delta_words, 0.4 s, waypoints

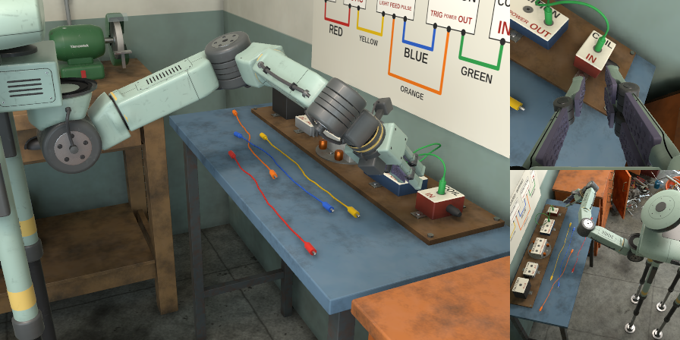R 274 419 921, 62 66 43, 73 -28 -62, 22. Base. Camera 542, 0 41 91, 100 1 0

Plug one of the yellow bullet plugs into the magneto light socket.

R left 39 up 11 near 4 tipnear 21 ccw 4 tipleft 6 B500500500
